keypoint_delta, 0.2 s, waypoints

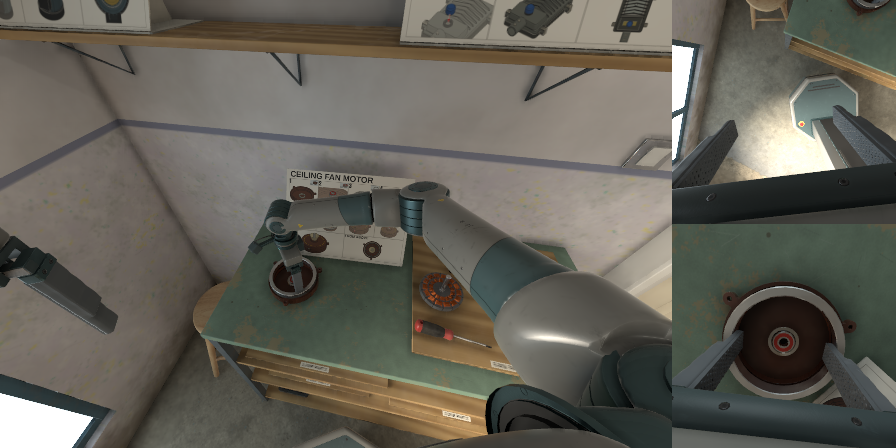R -137 696 466, 0 100 0, -43 0 90, 107. L -358 316 122, 0 100 0, 96 0 29, 128. Base. Camera 1593, 0 70 71, 100 0 0

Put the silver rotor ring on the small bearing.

R500506500508499481491499518 L500500500500500500500500500 B500500500
